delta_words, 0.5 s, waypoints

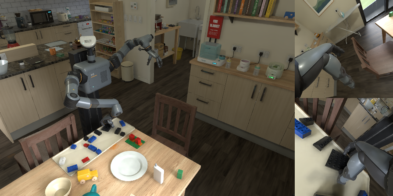R -332 1086 1313, 0 100 0, -87 0 49, 34, tips 16 12 111, 27 81 113, 6 44 70, -13 40 61. L 60 674 1667, 1 100 0, -91 1 42, 96, tips 17 13 122, 29 -106 123, 6 -107 125, -18 -107 121. Base. Camera 1106, 0 52 85, 100 0 0

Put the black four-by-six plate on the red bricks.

R up 28 near 1 tipaway 0 close 15t501506499i499494500m500500495r500501495 L right 0 B500500500
